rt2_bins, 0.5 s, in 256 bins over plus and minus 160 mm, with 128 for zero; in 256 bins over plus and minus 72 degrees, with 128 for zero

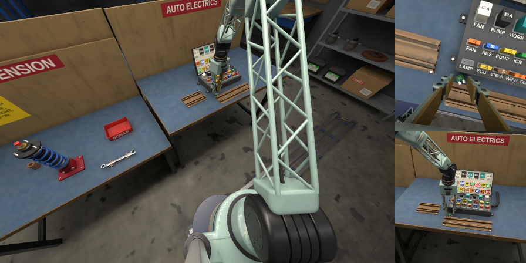R 924 -34 903, 0 -2 -100, 57 -82 1, 44. Base. Camera 51 204 1584, 57 -5 -82, -9 -100 0

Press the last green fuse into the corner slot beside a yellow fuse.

0 127 128 122 127 129 128 191 128 128 128
